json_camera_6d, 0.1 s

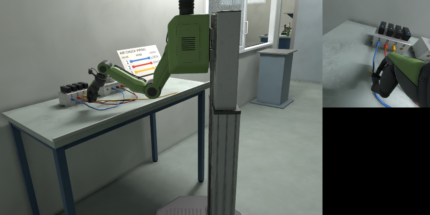R -393 -24 1487, -7 100 -6, -63 1 78, 3, tips 17 33 107, 18 58 108, 6 45 63, -10 43 56. Base. Camera 1343, -4 -95 -32
{"arm": {"position": [-0.393, -0.024, 1.487], "rotation": [-0.776, -0.088, -0.625, -0.628, 0.006, 0.778], "gripper": 0.003, "thumb": [0.017, 0.033, 0.107], "index": [0.018, 0.058, 0.108], "middle": [0.006, 0.045, 0.063], "ring": [-0.010, 0.043, 0.056]}, "base": [0.000, 0.000, 0.000]}

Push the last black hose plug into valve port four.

{"arm": {"position": [-0.392, -0.031, 1.501], "rotation": [-0.862, -0.121, -0.493, -0.500, 0.035, 0.865], "gripper": 0.000, "thumb": [0.018, 0.037, 0.105], "index": [0.020, 0.052, 0.104], "middle": [0.006, 0.045, 0.064], "ring": [-0.010, 0.042, 0.056]}, "base": [0.000, 0.000, 0.000]}
